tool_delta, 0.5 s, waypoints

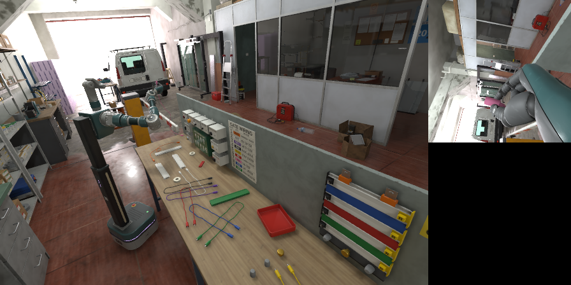R -569 293 1983, -38 -41 83, 82 27 51, 1, tips 15 36 124, 16 59 125, 7 45 62, -10 43 56, -22 42 51. Base. Camera 1763, -5 44 90, 99 11 0

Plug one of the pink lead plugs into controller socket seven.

R601438537500501499499t501507498i502492498m500500500r500499501l501499500 B500500500
